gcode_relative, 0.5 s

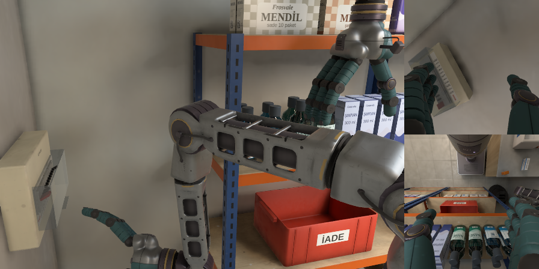R 453 15 1598, 0 0 -100, 0 100 0, 202, tips 0 -119 232, 37 116 235, 0 116 235, -37 116 235. L 618 768 1162, 40 91 4, -50 26 -83, 202, tips 0 119 232, 37 -117 235, 0 -117 235, -37 -117 235. Camera -303 653 1806, 92 -25 -30, -26 -97 0

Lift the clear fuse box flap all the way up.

T1 G91 G1 X-0.1 Y-0.4 Z0.0
T2 G91 G1 X3.1 Y3.0 Z-6.4 A0.9 B0.0 C-0.7 S201.7
